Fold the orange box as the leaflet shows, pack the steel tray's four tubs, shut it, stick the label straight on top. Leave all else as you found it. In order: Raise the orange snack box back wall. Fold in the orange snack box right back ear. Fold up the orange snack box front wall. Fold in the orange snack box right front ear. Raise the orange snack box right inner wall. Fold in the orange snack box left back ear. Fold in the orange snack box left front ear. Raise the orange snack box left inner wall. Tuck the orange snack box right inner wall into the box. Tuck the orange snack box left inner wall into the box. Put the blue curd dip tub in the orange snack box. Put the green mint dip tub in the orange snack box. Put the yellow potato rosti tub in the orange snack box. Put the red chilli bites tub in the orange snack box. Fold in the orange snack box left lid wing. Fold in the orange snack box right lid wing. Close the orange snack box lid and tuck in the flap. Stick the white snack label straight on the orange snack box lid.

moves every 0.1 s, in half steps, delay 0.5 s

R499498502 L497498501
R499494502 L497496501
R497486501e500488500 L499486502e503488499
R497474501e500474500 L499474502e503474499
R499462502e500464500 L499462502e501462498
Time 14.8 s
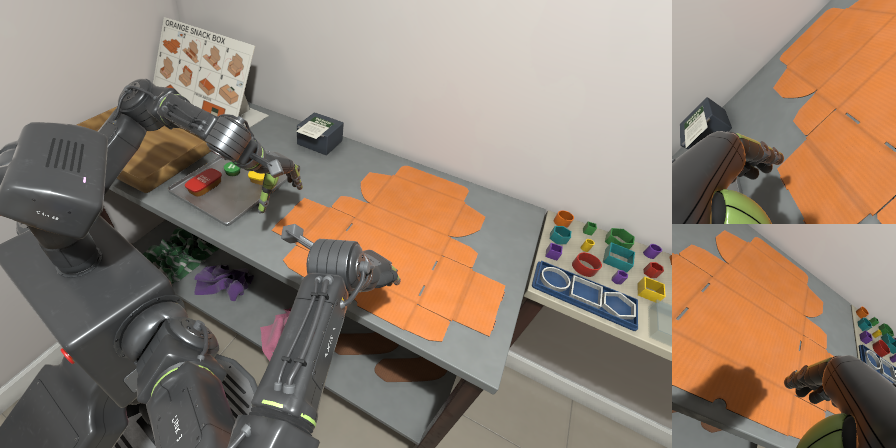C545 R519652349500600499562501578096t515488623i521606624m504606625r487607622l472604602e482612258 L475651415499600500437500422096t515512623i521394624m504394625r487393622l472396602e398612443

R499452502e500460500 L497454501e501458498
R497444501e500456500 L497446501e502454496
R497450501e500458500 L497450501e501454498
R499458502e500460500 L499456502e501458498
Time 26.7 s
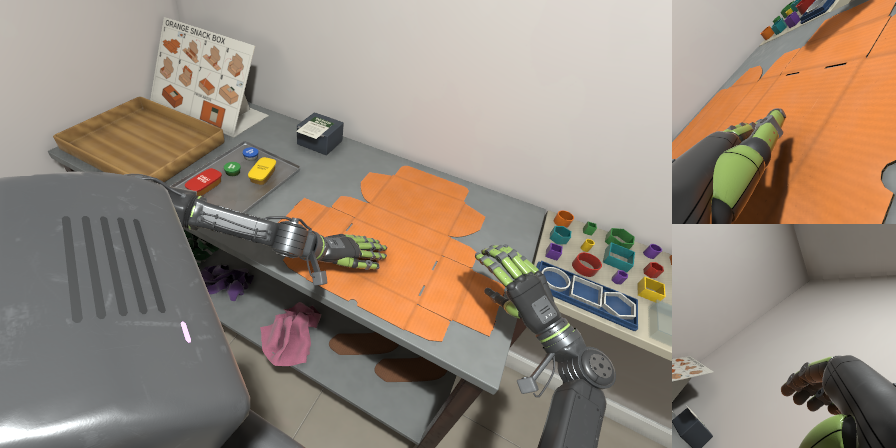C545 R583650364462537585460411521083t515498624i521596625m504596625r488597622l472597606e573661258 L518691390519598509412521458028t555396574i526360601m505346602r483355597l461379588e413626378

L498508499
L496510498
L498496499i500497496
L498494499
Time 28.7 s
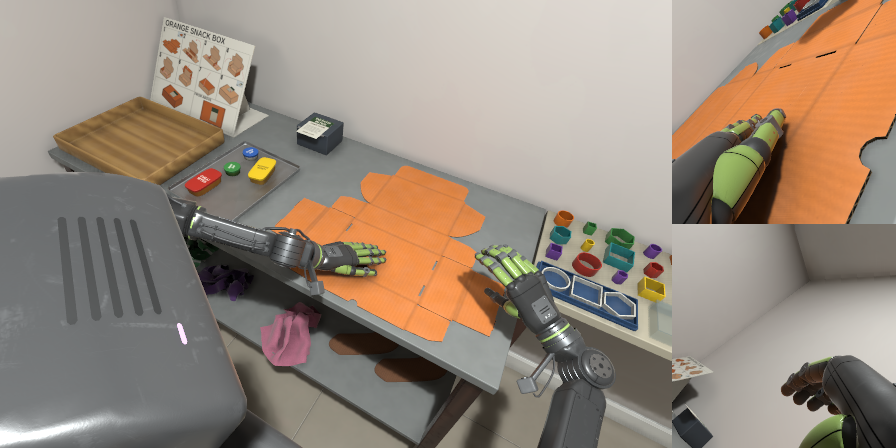C545 R582650364462537585460411521083t515498624i521596625m504596625r488597622l472597606e573661259 L517696389521597510412523458032t555396574i525355595m504343598r482353595l461379588e412631377

L461512438m501508508
L461512438i502499496m501509509r501504505
L461512438i501501500m502508509
L459512437i499499500m502507508r502505506
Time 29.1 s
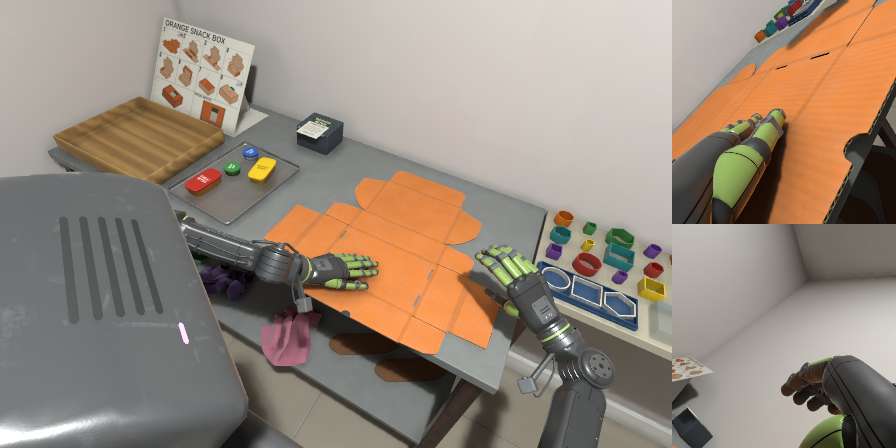C545 R582650364462537585460411521083t515498624i521596625m504596625r488597622l472597606e573661258 L511696378522597510412524458032t555396574i526355595m504343598r482353595l461379588e406634375

L463512443i499499501m502508509r502504505
L476510462i499500502
Li499503505m501509510r501505506e505494504
Lr501506507
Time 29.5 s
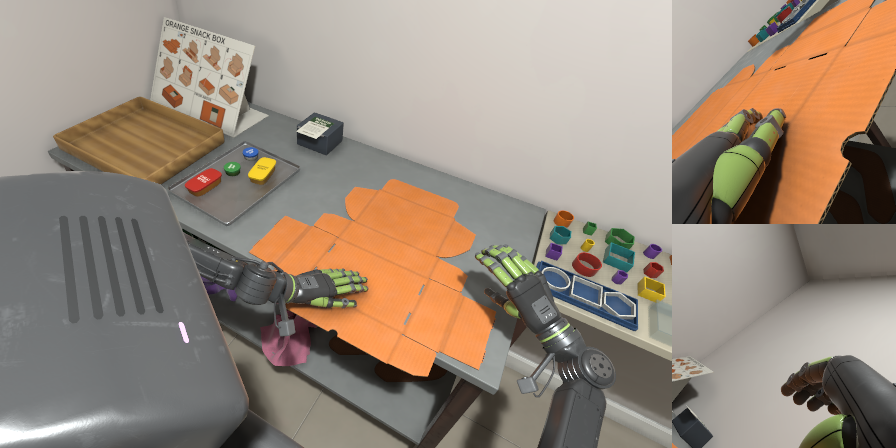C545 R583650364462537585460411521083t515498624i521596625m504596625r488597622l472597606e573661259 L504696366522597511413524458032t555396574i528354592m504344598r481353595l461379588e401637374

Lm502510511r501507507
Lm502510512
Li499503503m502510512r502506506
L491512491m502512513r502506506
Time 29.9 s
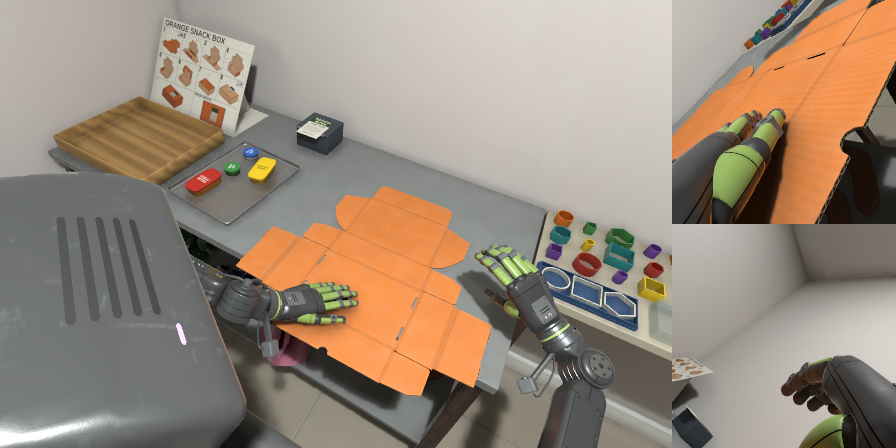C545 R582650364462537585460411521083t515498624i521596625m504596625r488597622l472597606e573661259 L499696357522597511413524458032t555396574i527354593m504344598r482353595l461379588e396640371

L484514482m502513513
L479514475
L481516480i500502502r501506506l500501500
hold
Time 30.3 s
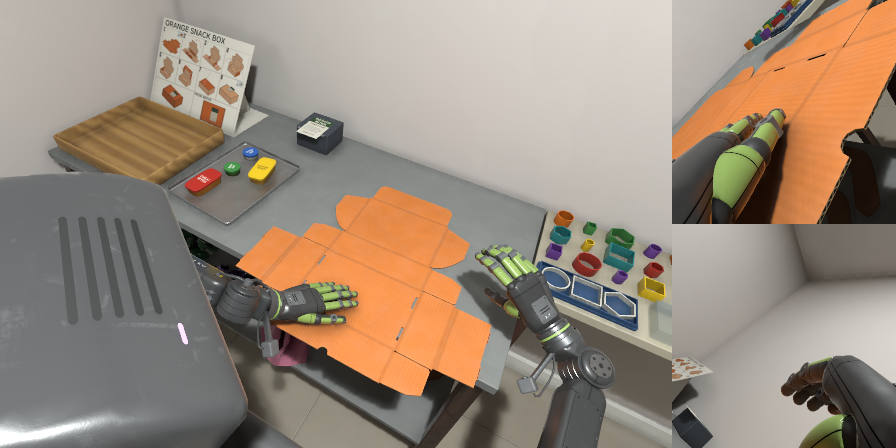C545 R582650364462537585460411521083t515498624i521596625m504596625r488597622l472597606e573661259 L499695357522597511413525458031t555396574i527355595m504344599r482355597l461379588e397639372

Li501502502m502512512
Li501502503l499496495
R499498502 L494518495498500508500i501502502m502513513
R501500507500496500500 L495524497510500502500i501502503
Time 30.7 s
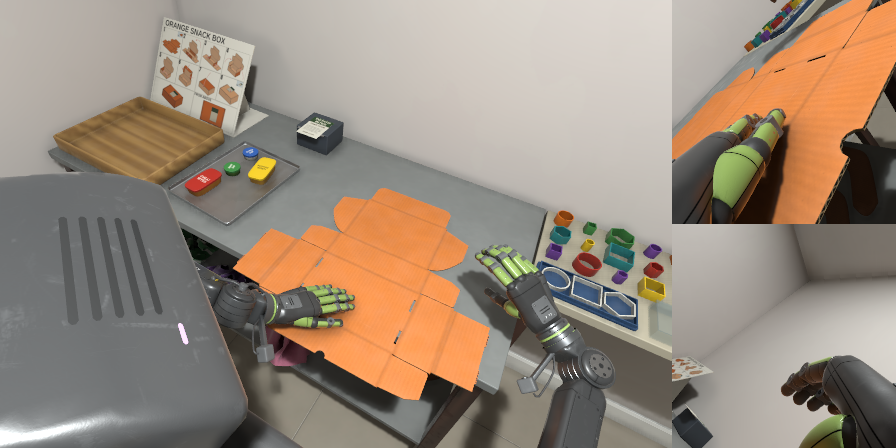C545 R582650364462537585460411521083t515498624i521596625m504596625r488597622l472597606e573661259 L497695355523597511413525458030t555396574i526357596m504346601r483356598l461379588e395640371

R504502511500494500500 L496532500520498496500i501502502
R503500508 L496536503526498492500
L496534505526498492500e500538480
L497532507526498492500t499500500r500503504e502534481
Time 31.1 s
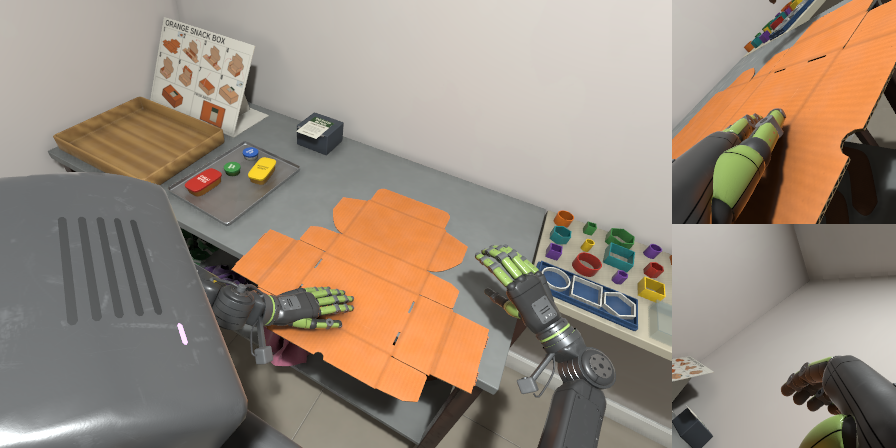C545 R583650364462537585460411521083t515498624i521596625m504596625r488597622l472597606e573661259 L497695354523597512413526458030t555396574i527357597m504346601r483356598l461381590e395641371

L499534511528498491500r500502502e503534479
L500534513529498489500t499500502r500500501e504534478
L501532516529498489500m501510509r499499500
L500532518530498492500t499501503r499499499
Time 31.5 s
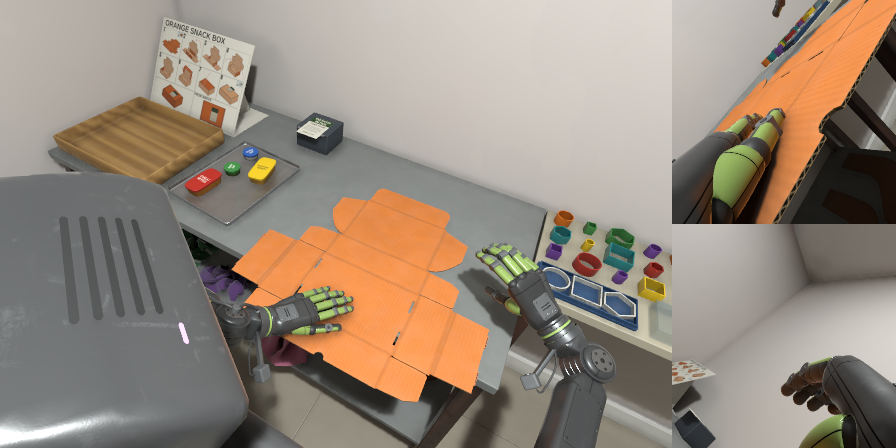C545 R584651366459537584460411520083t515498624i521596625m504596625r488597622l472597606e573659262 L498698356531591529416540463028t555396573i527356596m505348604r483359601l461379588e394647367

L501530516528498493500t501502503i501502503m501509508r499497496
L499524511516498499500t502503503m501509508r500498497
Li501503504m501509508r500498497
Lt503503503i501503503
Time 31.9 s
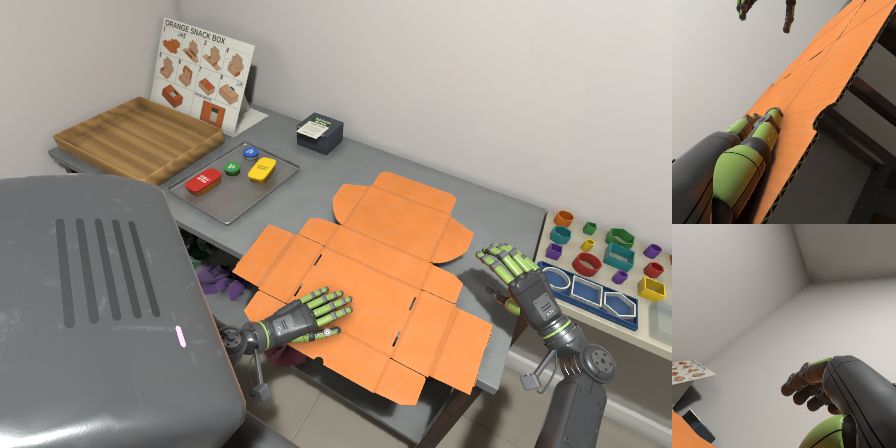C545 R583651365460537584460411520083t515498624i521596625m504596625r488597622l472597606e573659262 L500701359541577548423558473027t554395573i527356596m505348604r483359601l461379588e394654363

L494516504t502502503i501502502
Lt501502503i502502503
Lt503503502i502504504
Lt503503502i502504504
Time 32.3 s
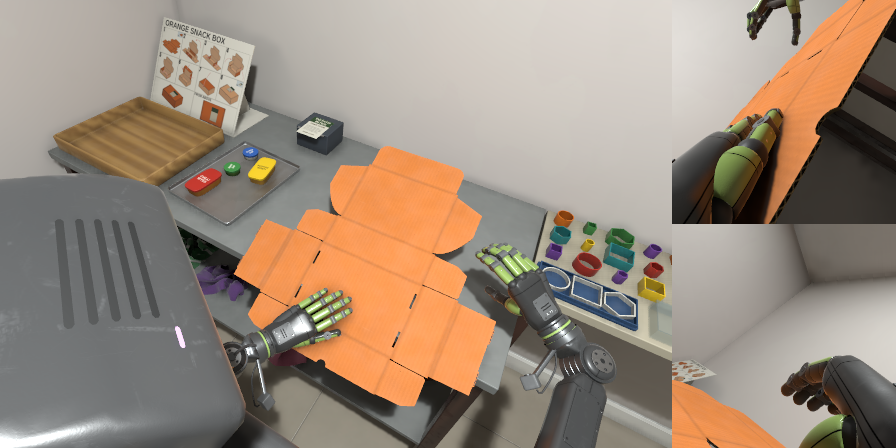C545 R583651365460537584460411520083t515498624i521596625m504596625r488597622l472597606e573659262 L501703362547565560428568483028t554395574i526356596m504348603r482356598l461379588e395660359

R499500502 Lt504503502i502504505m502510510
Lt503502502
Lt504502502
Lt503502502m502509509
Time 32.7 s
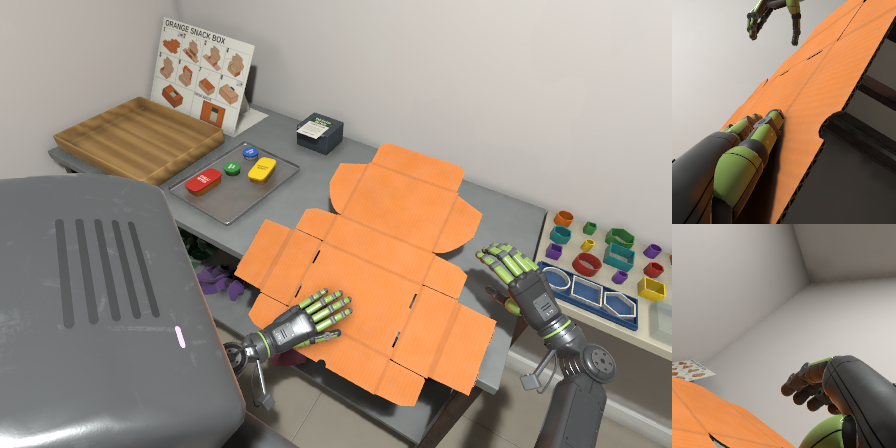C545 R583651365460537584460411520083t515498624i521596625m504596625r488597622l472597606e573659262 L501703362547565560428568483029t554395574i526355596m504347602r482356597l461379588e395660359

hold
R496510522496500500500 L493514501495498511500t504503502
R491526558493502501500 L491512496490498513500m502508509
R489536581490504502500 L491512496490498513500i502504504m502508508
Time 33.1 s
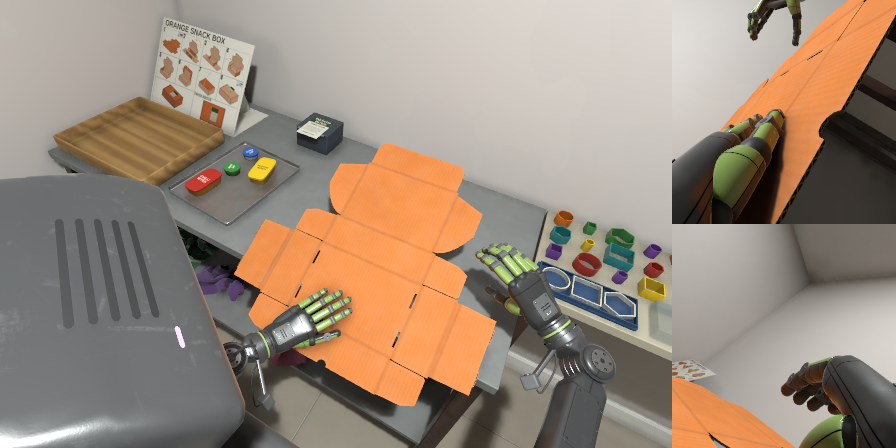C545 R583651365460537584460411520083t515498624i521596625m504596625r488597622l472597606e573659263 L501703362547565560429568483029t554396574i527356596m504347603r482355597l461379588e395660359

R488540587490504502500t500501500i500499500m500499500r500499500
R483536580491504500500 Lt503502501i502505504m502508508
R473528571493504501500t500502500i500498500m500499500r500499500l500501499 L495516502498498508500i502503502l500501500
R464516558496502500500t500504500i500498500m500499500r500497500l500498501 Li502503502m501507507
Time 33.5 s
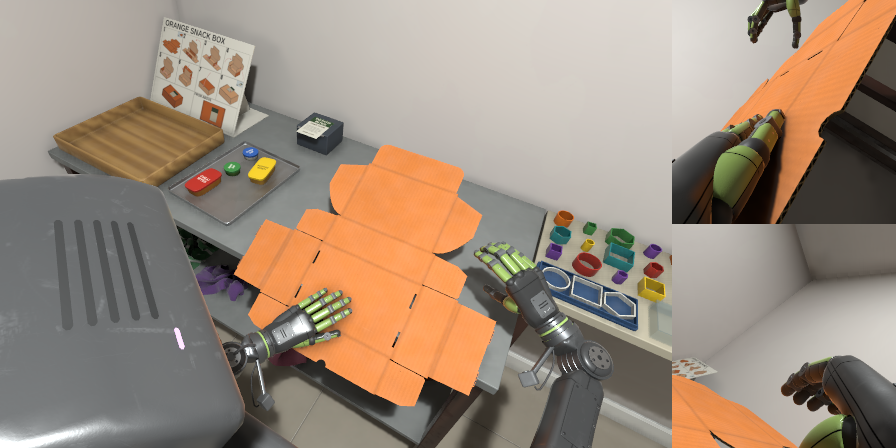C545 R583653369460538583460411522083t515498624i521596625m504596625r488597622l472597606e573659264 L501703361547566559428567482029t555396575i527356596m504348603r482355597l461379588e395660359

R454506547501500498500t500511501i500494501m500497500r500495500l500496502 Li502502501
R448498540504498497500t500506500i500496500m500498500 Lt503501500i502502500m501507507l499496495
R445496538504498497500t501516500i500491500m500494500 Li502501499m501506506
R459496527504498497500t500503500i500499500m500498500 L494510499490498513500i502501498
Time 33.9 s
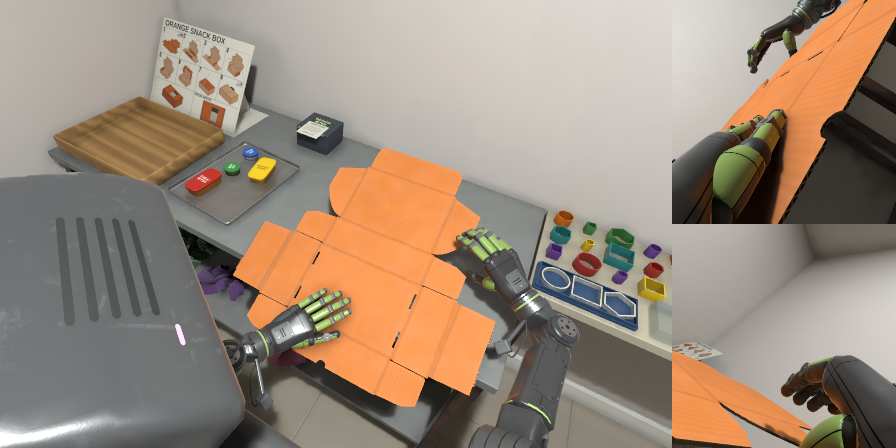C545 R580661386461543582462412528082t515499624i521595625m504595625r488596622l472597606e568655282 L500703360546568557427565480029t556397575i527357597m505348603r482355597l461379588e394659359

R482498511503500499500t500494500i500502500 L491504491478498518500i501502500
L490500489470498521500t502502502e502472523
L489498486467498524500t501502502i500502502
Rt500497499 L490498489467500524500r500501501
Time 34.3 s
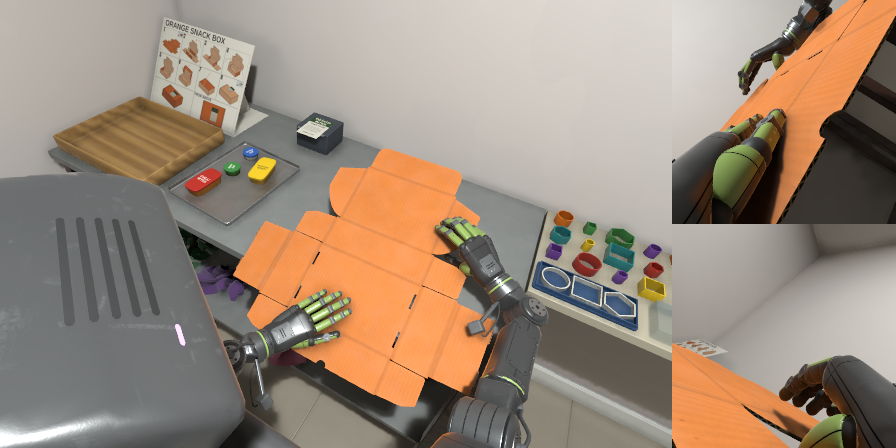C545 R571662397461543582461412527069t515507625i521590626m504593625r488591621l472593608e563653291 L500703360545569557427565480030t556396574i527355596m505347602r482355597l461381590e394659359

L492498489465500523500t499500500i499502504m501510511
L493500492464498525500t499498499r501501502
L495504497463498527500i499503504m502512513
L498508504461500526500i499503504r501502503
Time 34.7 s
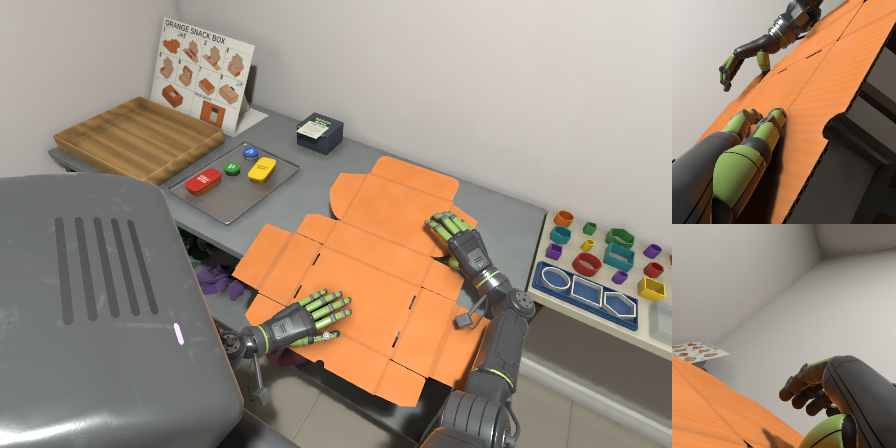C545 R567662400461542582460412526070t515505625i521590626m504591625r488591622l472593608e560653293 L499702358541578548423557472031t556397574i528356593m505345600r482355597l461379588e394656361

Rt500501501 L499512506460500530500r501504505l499498497e524450533
Rt500502501 L497516505467498529500i499503504m501514515l499498497e527458528
L496524503476498522500r500505507l499498497e523476517
Rt501506501 Li499504505m501516517r500506507l499498496
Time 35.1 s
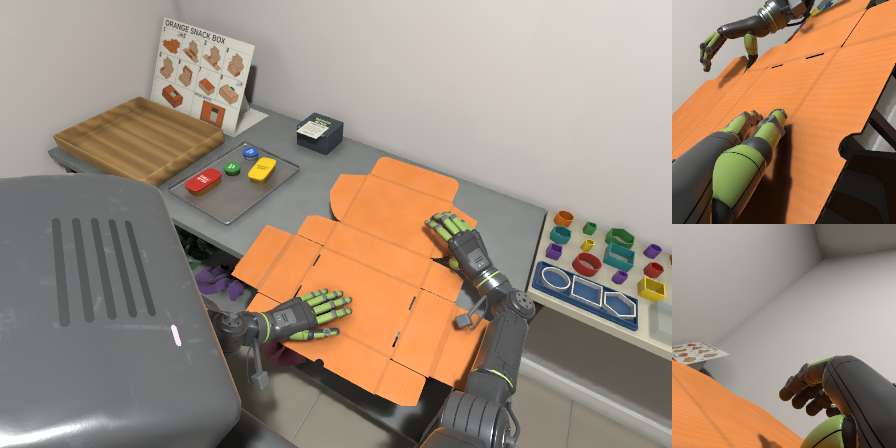C545 R567662399461542582460412526075t515501624i521590626m504591625r488591622l472593608e560653293 L497699355531590529417541462033t556397575i528355594m504343598r482353595l461379588e394650365

Rt501507501 Lr499506507l499499496
Rt501508501 Li498504505m501517518r499506508l498499496
L495530502i498504505m501518518r499508509
Rt501508501 Li498504506m501519519r499510511l500500501
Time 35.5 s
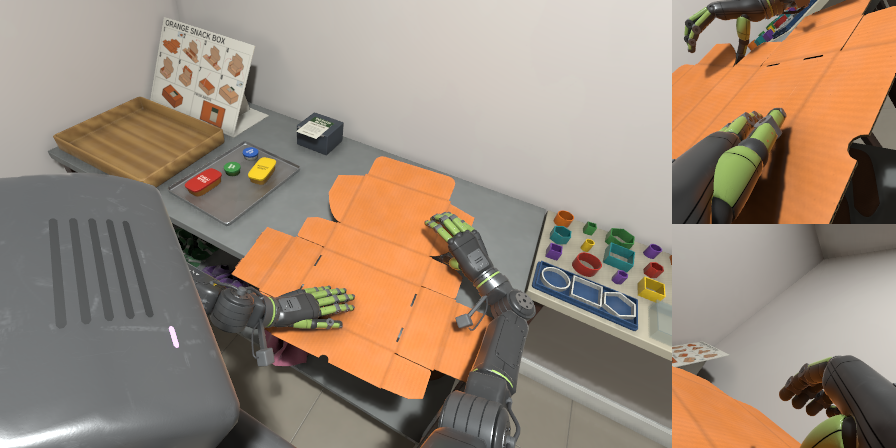C545 R567662399461542582460412526077t514498624i521590626m504591625r488591622l472593608e560653293 L497696354523597511414526456032t556396574i528356595m505342596r483351593l461378587e395643370

Rt501508500 Lm500520519r499510511l500499501
Rt501508500 L495530502i498504505m500520519l501500502
R499498502t501508500 Li498503504r499510511
Lm501520519r499510511
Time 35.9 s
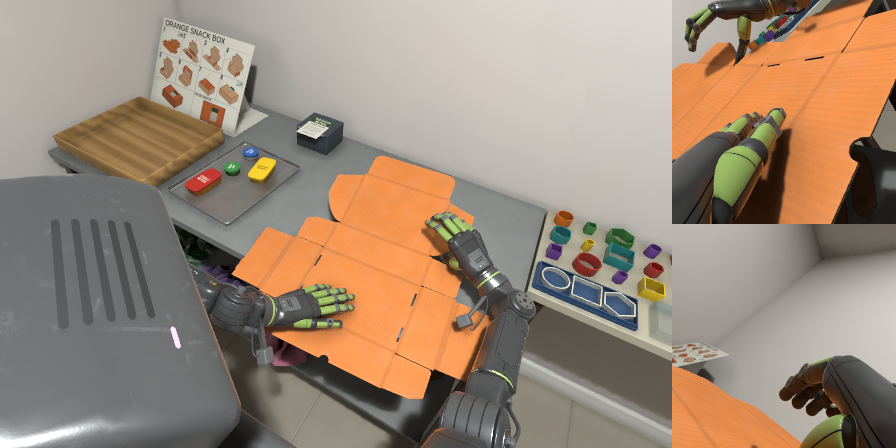C545 R567662399461542582460412526076t514500624i521590626m504591625r488591622l472593608e560653293 L497696354524596511414526456032t556396574i527356596m505342596r483351593l460377583e395643370

Li498503503r499511511l500501501
Li498502502m501520519
Rt501507501m500499500r500499500l500499500 Lm501521519r499511511
R496492489512494499500t501503501i500489500m500488500r500488500l500488501 Lm501521519
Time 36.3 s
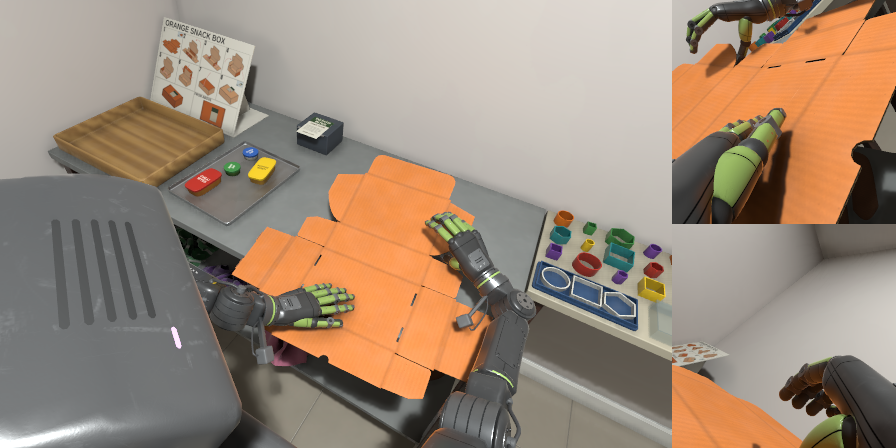C545 R567662399461542582460412526073t515503624i521590626m504591625r488591622l472593608e560653293 L498695355525596511414527457030t556396574i527357598m504344599r483353595l460376584e395642370

R488478470528484497500t500502500i500493500m500492500r500492500l500493501 L491534500i498501500m501521519
R480466453536480493500t501512500i500497500m500499500r500497500l500499500e508506488 L491532500i498500499m501522519
R479458442538480485500t503528498i500495500m500501500l500504500 Li499500499m501522520
R477462432536482479500t504518500i500499500m500503500 L493532501i499499498
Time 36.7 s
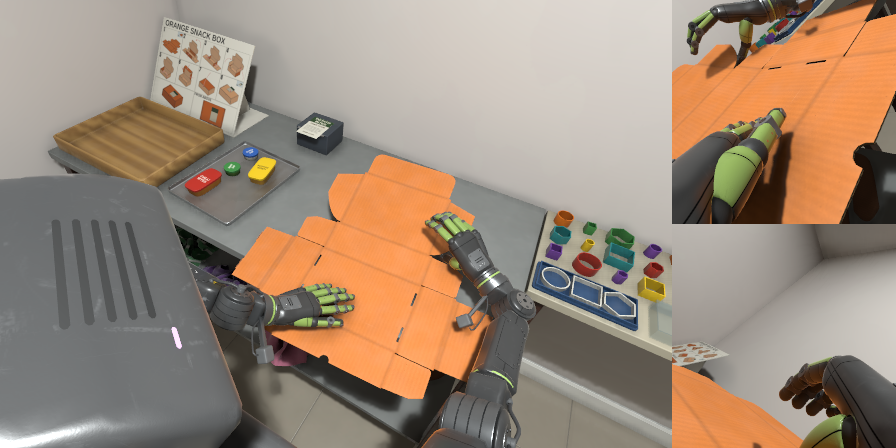C545 R567662399461542582460412526072t515504624i521590626m504591625r488591622l472593608e560654293 L498695355525596511414527457029t556396574i527359600m504345600r482354597l460377586e395642370

R473466430533482476500t504498500i500503500m500501500r500502500 Li499499497
R470474431531482471500t504484500i500509500m500505500r500505500l501502500 L492532503i499498496r499510510
R472480432529482467500t504488500i500502500m499500500r499500500l500503500 Li499497494
R471486429528482464500t503488500i500508500m500507500r500507500l500505499e521510455 L491530500i499496493m501521518
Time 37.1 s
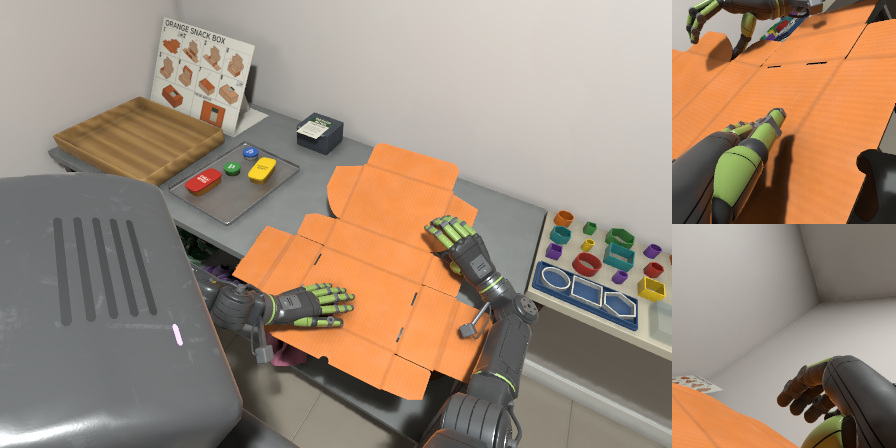C545 R564657394454528584456410506065t511503624i521583626m504583625r488583622l472585609e560654293 L498694355525596511414527457028t556396574i526360601m504346601r482355597l460377586e395642370

R470490427528480464500t502496500i500503500m500503500r500503500l500502499e521506455 Li500495492r499509509
R470502427525478465500t501493500i500510500m500509500r500510500l500507497e517506459 Li501498498
R468512426525478465500t500499500i500505499m500505500r500505500l500505498e515508458 Li501501502
R469522428524478467500t499498500i500507499m500507500r500507500l500506497 Lm500521517
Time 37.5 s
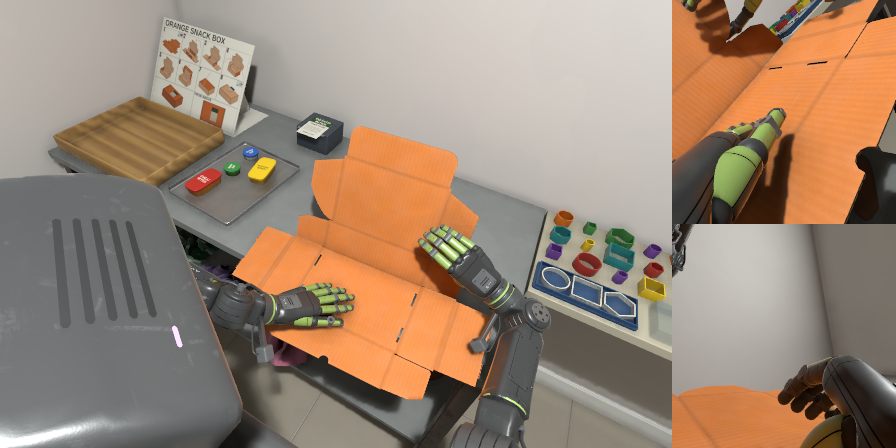C545 R557649377446516583439425475070t515503624i521587626m504588625r488588622l473590609e563659284 L498694355524596511414527457028t556396574i526359601m505347602r482356598l460377586e395642370

R469530430526480468500t498504502 Lr499508508
R469540435528484469500i500504500m500504500r500504500l500503498 Lm499520517
R471550438530486470500t497509503l500501500 Lr498507507
R473562443524490476500t498508503i500502501m500502500r500502500
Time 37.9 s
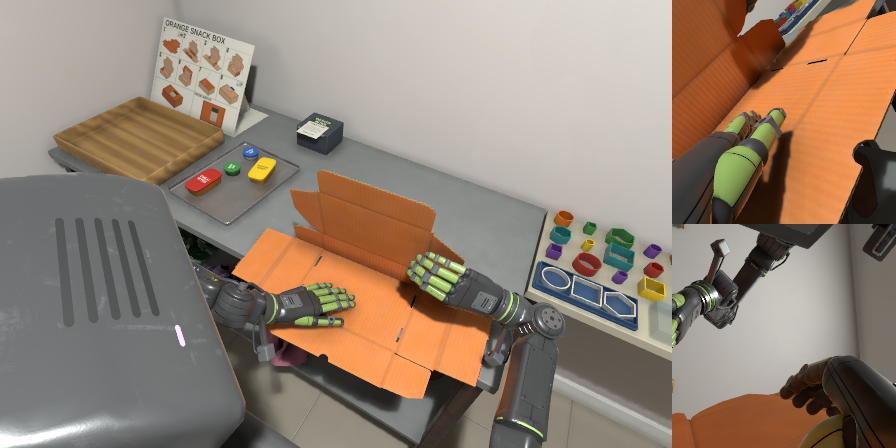C545 R551649361438515577428450452091t518488623i521594626m504594625r487595622l472595607e567661274 L498694355523597510414526457030t556396574i526355594m505347602r483356599l460377586e395641370

R474564451516494485500t499508502i500500501m501500500r500501500e490520445 Lm498518515r498506505
R487530481504498497500t499507502i500499500m501500500l500501500e497508474 L494528504r498506505
R509476524489502510500t502506502i500499500m500499500l499500500e505490522 Lm497518515r498505504
R523444555478506518500t503507502i500499500r500495500l500497501
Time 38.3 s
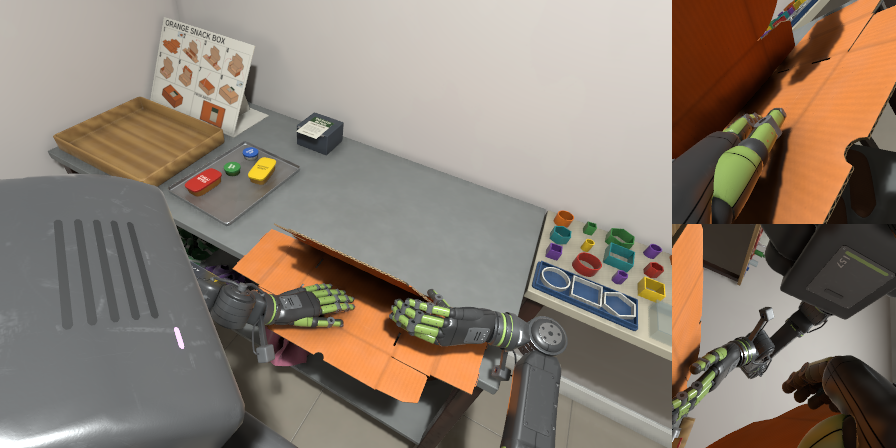C545 R544657346432516572427480435096t516486622i521600625m504600625r487600622l472600604e568664264 L498694354523597510413525457028t556396574i526357596m506348604r483358600l460377586e395641370

R526436567474510523500t503514503i500494502m500496500l500498501 Lr498505505
R528444573472514527500t501505501i500497501m500498500 Lm497517515
R530456578470516532500r500498500l501499501 Lr498505505
R530470582469520534500l501499500 Lr498504504
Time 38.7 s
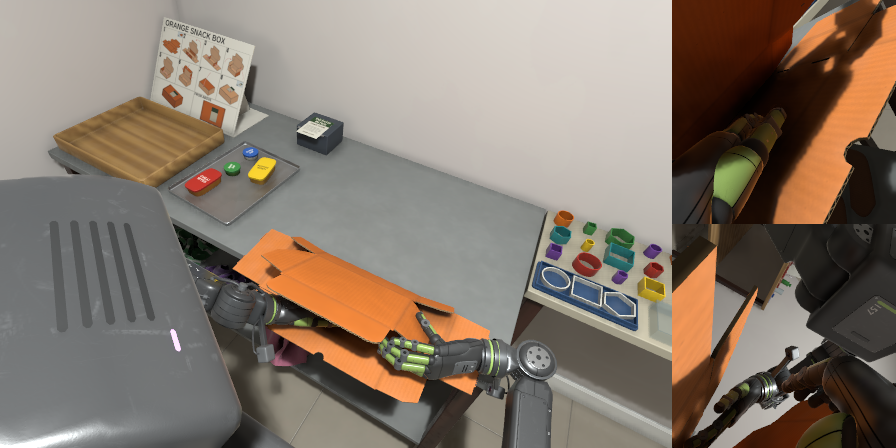C545 R541665338431514571428492431094t512491624i521600626m505601625r487601622l473599605e567668255 L498694354523597510413525457028t556396574i526357596m506348603r483358600l460377586e395641371

R530480582472524536500t501501500i500502499l501500500 Lm498516515r499503504
R535488576472524536500m500499500l501503499e491492533
R541496568472522537500t501500500l501504498e495488531 Lm497516515r499503503
R555502548473518534500l501500500 Lr499503503
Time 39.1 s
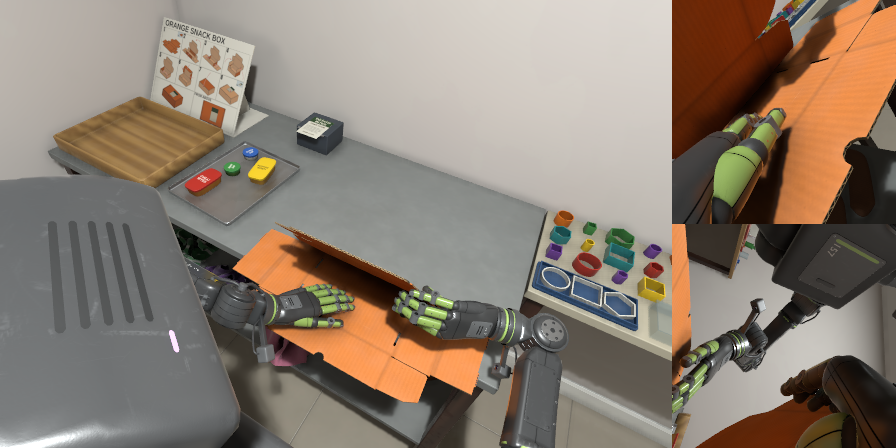C545 R547652352434516573427467441080t515502626i521596627m504598625r487596622l471598605e568663266 L498694354523597510413525457029t556396574i526357596m505348603r482357599l460377586e395641371

R568502525478514527500 L496528505
R578500499486510520500t500501500r500501500
R583500477491506514500t500502500i500504499 Lm497517515
R566502478494504508500t500504500i500503499
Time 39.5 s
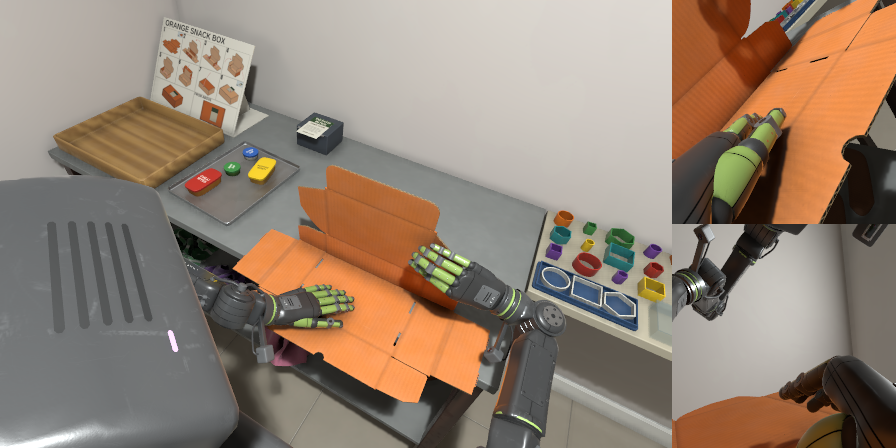C545 R554646367441515580431439461079t514501626i521592628m504598625r487596622l471602604e567660276 L497695354523597509413525457029t556396574i526357596m505346602r482356598l460377586e395641371

R529500489t500494499i500510498m500499500l500498501
Rt500495499i500507498l501496502 L494526504m497518516
Ri500506498 L494528504
R501500503t500499499 Li501500501
